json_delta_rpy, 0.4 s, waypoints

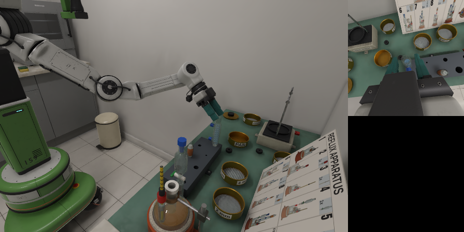R 946 428 201, 71 -3 -70, -4 -100 0, 45. Base. Camera 1154 -251 553, -47 75 -47, 84 54 2

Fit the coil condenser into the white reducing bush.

{"arm": {"position": {"x": 11.8, "y": -0.3, "z": -11.6}, "rotation": {"roll": 0.5, "pitch": 0.2, "yaw": 0.0}, "grip": 0.06}, "base": {"forward": 0.0, "left": -0.1, "turn_left": 0.0}}
